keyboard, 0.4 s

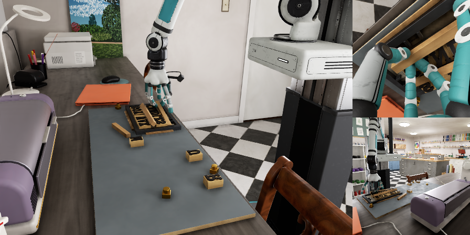R -72 383 1106, 0 100 0, -95 0 -30, 14, tips 0 -16 146, 89 -29 145, 8 11 145, -9 11 146, -89 -29 145. Base. Camera 436, 0 37 93, 100 -1 0

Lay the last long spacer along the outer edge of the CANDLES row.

> f1 z2 thumb 0 -11 6 middle -1 8 3 ring 2 8 2
